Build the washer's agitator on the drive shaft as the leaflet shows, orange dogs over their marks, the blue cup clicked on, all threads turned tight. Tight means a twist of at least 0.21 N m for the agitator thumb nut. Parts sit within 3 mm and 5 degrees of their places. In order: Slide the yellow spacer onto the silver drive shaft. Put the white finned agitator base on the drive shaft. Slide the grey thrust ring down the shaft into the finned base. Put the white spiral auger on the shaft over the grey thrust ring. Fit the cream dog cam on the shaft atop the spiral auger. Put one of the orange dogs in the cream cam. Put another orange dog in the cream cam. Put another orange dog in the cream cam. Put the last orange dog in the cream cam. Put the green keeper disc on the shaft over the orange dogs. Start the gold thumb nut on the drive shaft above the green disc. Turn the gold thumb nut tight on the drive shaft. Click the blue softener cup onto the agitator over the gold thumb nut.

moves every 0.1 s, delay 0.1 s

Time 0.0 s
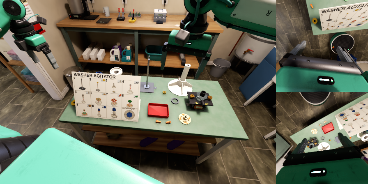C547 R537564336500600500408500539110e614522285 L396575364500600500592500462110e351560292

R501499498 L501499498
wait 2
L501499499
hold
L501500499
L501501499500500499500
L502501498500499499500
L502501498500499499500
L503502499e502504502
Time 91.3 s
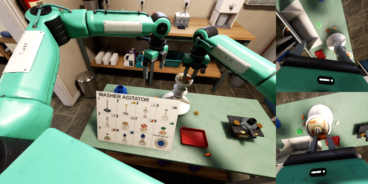C547 R569604373500600500599500487033e613564293 L519591371500600500571500571110e428532353

R500504498
R500503498
R500503498
R500504499
R500504499
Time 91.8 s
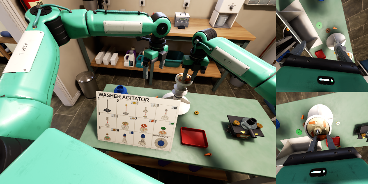C547 R569606373500600500599500487033e613565292 L519591370500600500571500571110e428532353

R500503499
R500503498
R500504498
hold
R500502499
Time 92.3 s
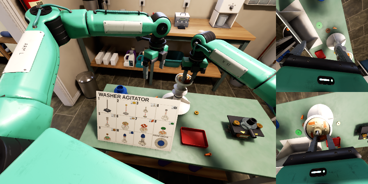C547 R569608373500600500599500487033e613566292 L519591371500600500571500571110e428532353

hold
R500499499
hold
hold
hold
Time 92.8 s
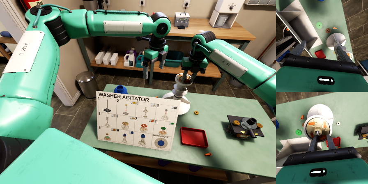C547 R569608373500600500599500487033e613566292 L519591371500600500571500571110e428533353

hold
hold
R500499499500500500505
hold
hold
R500499498
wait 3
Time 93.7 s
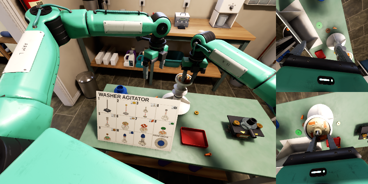C547 R569608373500600500599500487038e613566292 L519591371500600500571500571110e428532353

R500489499
R501478498
R504480487500498500500
R508493473500497500500
R514511462500497500500
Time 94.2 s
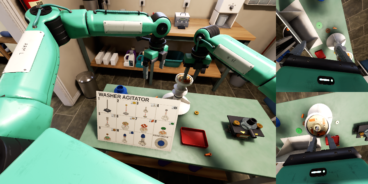C547 R571602368500600500599500489038e618563289 L519591370500600499571500571110e428532353

R516527456500497500500
R516537453500496500500
R515537454500496501500
R515537453500496501500
R515537454499496500500
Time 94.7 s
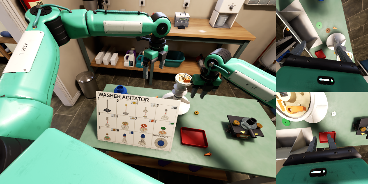C547 R579621343500600501600500496038e635575272 L519591371500600499571500571110e428533353

R515537454499496500500
R515537454500496500500
R516537454500496500500
R515536454500496500500
R515536454499496500500
